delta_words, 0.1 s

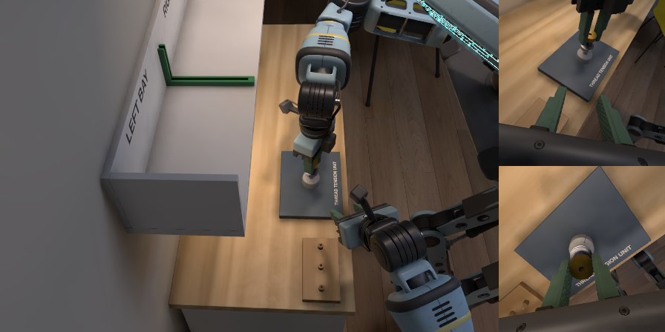R 93 928 732, 0 100 1, 53 0 85, 27. L 149 889 570, -27 62 74, 94 1 33, 42. Base. Camera 1020, -5 78 62, 100 6 0

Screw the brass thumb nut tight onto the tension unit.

R away 2 cw 2 close 27 L right 0 B500500500
